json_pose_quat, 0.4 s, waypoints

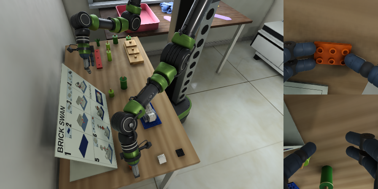R 578 -61 891, 0 -1 -100, -50 -86 1, 42, tips 0 -30 145, 12 29 147, -12 29 146. L 646 458 755, 0 0 -100, 26 97 0, 36, tips 0 26 129, 12 -27 130, -12 -27 130. Base. Camera 750 649 1464, -39 -52 -76, -81 58 2
{"right": {"position": [0.578, -0.061, 0.891], "rotation": [0.003, 0.965, -0.261, -0.001], "gripper": 0.042, "thumb": [0.000, -0.030, 0.145], "index": [0.012, 0.029, 0.147], "middle": [-0.012, 0.029, 0.146]}, "left": {"position": [0.646, 0.458, 0.755], "rotation": [0.000, 0.132, 0.991, 0.000], "gripper": 0.036, "thumb": [0.000, 0.026, 0.129], "index": [0.012, -0.027, 0.130], "middle": [-0.012, -0.027, 0.130]}, "base": [0.000, 0.000, 0.000]}

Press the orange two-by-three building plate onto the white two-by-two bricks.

{"right": {"position": [0.577, -0.062, 0.892], "rotation": [0.003, 0.965, -0.261, 0.000]}, "left": {"position": [0.641, 0.454, 0.785], "gripper": 0.021, "thumb": [0.000, 0.019, 0.126], "index": [0.012, -0.020, 0.128], "middle": [-0.012, -0.022, 0.129]}}
